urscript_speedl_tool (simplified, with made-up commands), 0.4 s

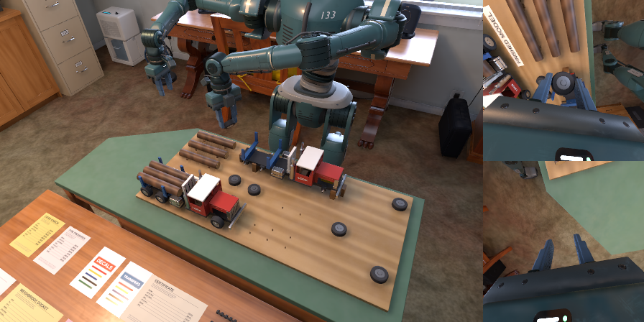R -344 659 1112, 0 100 0, -49 0 -87, 40. L -89 674 901, 7 99 -11, 84 0 55, 43. Base. Camera 845, -4 69 72, 100 6 0

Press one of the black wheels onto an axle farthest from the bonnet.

right: speedl(in_tool([0.000, 0.000, 0.000, 0.00, 0.00, 0.00]), a=5)
right: rq_move(163)
left: speedl(in_tool([-0.025, 0.209, 0.099, 0.49, -0.83, 1.36]), a=5)
left: rq_move(182)
set_base([0.000, 0.000, 0.000])
